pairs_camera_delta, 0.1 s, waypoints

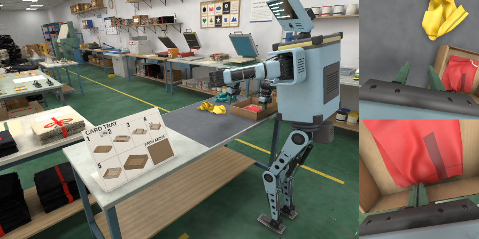R 650 -63 1674, 4 91 40, 76 -29 58, 2. L 383 -130 1598, -2 82 58, 76 -36 54, 44. Base. Camera 1474, -5 -92 -40

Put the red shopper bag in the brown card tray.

R: position x=-5 y=+0 z=-1 grip=-2 | L: position x=+0 y=+1 z=+0 | base forward=+0 left=+0 turn_left=+0.0
